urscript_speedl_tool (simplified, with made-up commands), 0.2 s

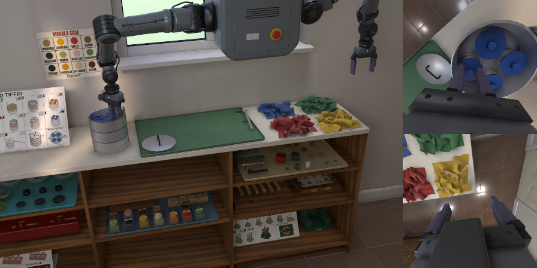R 776 697 2006, 0 100 0, 98 0 22, 94. L -443 812 1820, 0 100 0, -83 0 56, 28. Base. Camera 1822, -2 45 89, 100 4 0

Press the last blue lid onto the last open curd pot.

right: speedl(in_tool([0.000, 0.000, 0.000, 0.00, 0.00, 0.00]), a=5)
right: rq_move(0)
left: speedl(in_tool([0.000, 0.000, 0.000, 0.00, 0.00, 0.00]), a=5)
left: rq_move(180)
set_base([0.000, 0.000, 0.00])
